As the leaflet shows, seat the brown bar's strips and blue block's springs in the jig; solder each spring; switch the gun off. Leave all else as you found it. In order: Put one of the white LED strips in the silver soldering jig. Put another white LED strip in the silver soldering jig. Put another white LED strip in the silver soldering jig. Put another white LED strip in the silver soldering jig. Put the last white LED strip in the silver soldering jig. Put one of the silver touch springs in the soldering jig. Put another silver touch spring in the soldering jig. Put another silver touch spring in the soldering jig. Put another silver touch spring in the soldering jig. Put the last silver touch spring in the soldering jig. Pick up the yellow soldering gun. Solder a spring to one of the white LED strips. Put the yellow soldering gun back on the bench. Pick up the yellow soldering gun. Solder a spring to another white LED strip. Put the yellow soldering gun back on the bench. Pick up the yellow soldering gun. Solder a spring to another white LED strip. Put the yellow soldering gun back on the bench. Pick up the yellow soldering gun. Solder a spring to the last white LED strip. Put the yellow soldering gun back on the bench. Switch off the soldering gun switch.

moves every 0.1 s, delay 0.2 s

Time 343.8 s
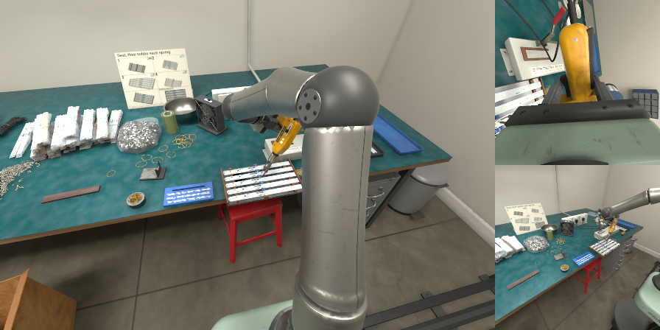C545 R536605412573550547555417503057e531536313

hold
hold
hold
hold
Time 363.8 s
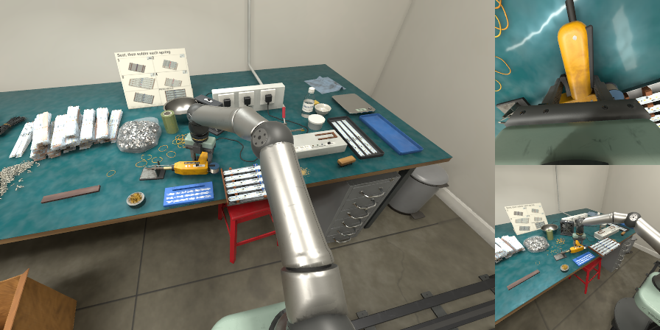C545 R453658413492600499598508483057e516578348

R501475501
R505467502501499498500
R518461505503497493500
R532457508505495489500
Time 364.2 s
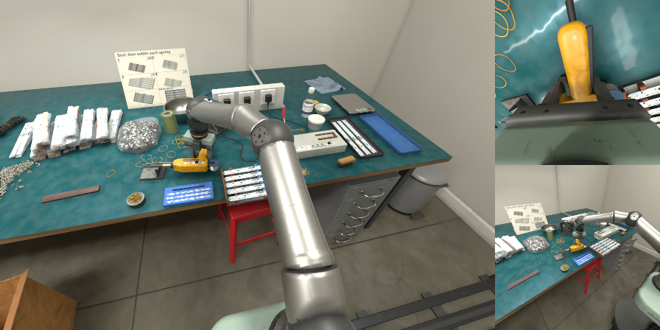C545 R453652414492600499598508483057e516576346

R542456511506494486500
R546457512507494483500e505480489
R548458513507494482500
R549458512507494482500
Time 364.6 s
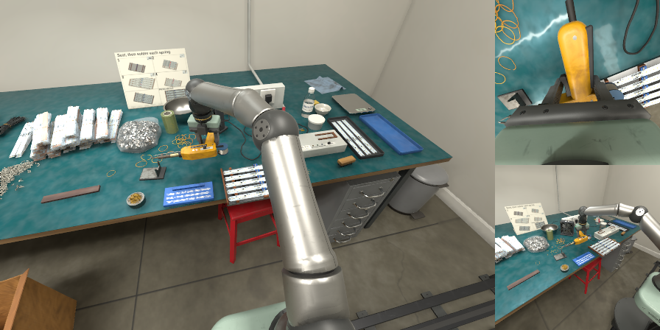C545 R466634417507600506599494490057e516567342

R549458512507493481500
R550459512507493479500
R551463510507492478500
R550467508508492478500e511480484
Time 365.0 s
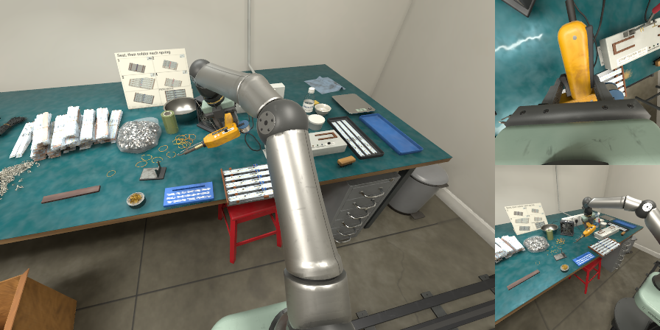C545 R487616422532593519595467498057e518558336

R549472507508492478500
R546479506508492478500
R545485504508493478500
R544493503507493480500
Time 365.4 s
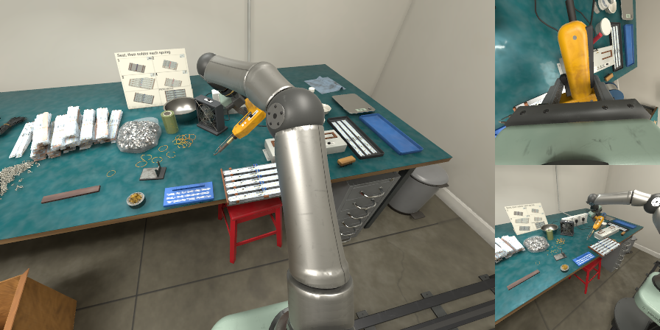C545 R510601426557574534579438503057e522550329

R536508502504496486500
R527520501502498493500
R514521501
R505514499
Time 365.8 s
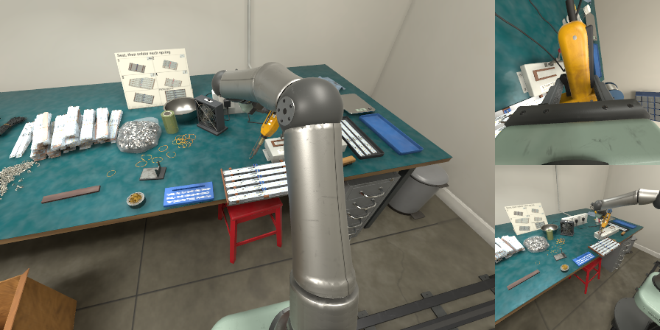C545 R528599428572552547558418502057e525544323

R501508499
hold
hold
hold
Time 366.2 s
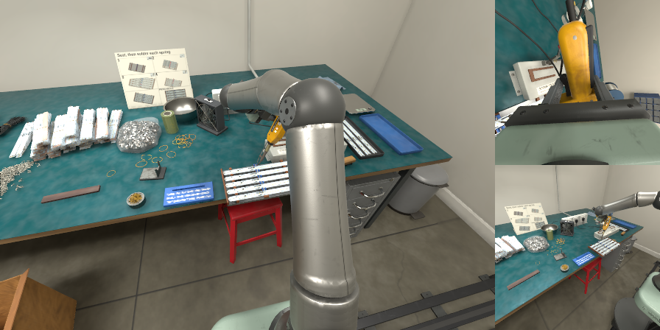C545 R532606428572550547556417502057e527544324

hold
hold
hold
hold
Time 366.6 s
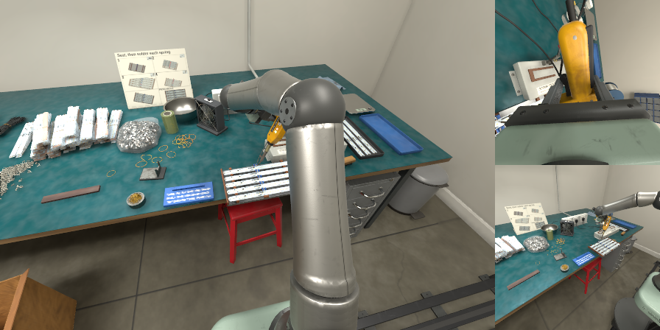C545 R532606428572550547556417502057e527544324

hold
hold
hold
hold
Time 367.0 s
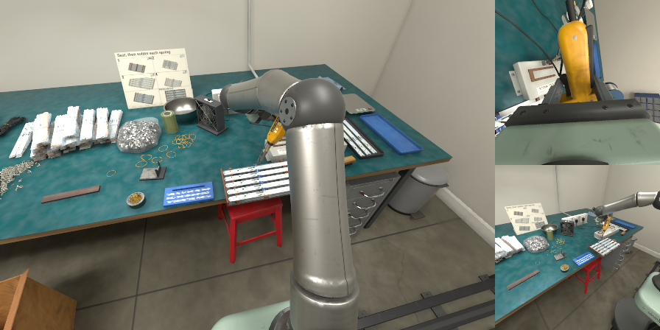C545 R532606428572550547556417502057e527544324

R500502500
R499504500
R499503499
hold
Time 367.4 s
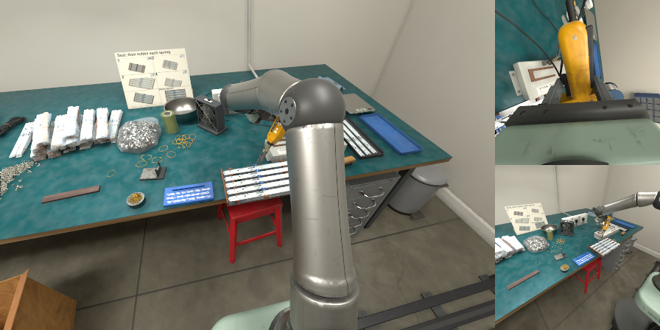C545 R532606428572550547556417502057e527544324

hold
hold
hold
hold
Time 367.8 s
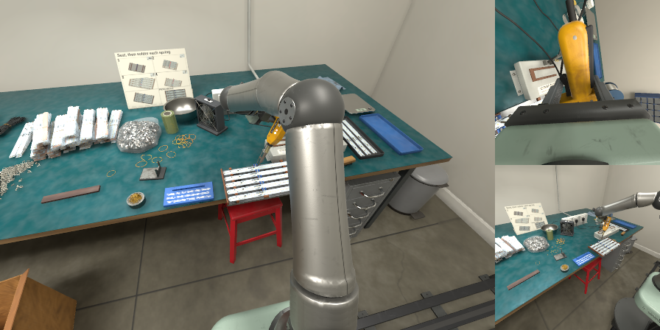C545 R532607428572550547556417502057e526545324

R500501500
R500502500
hold
R500500500e503501502
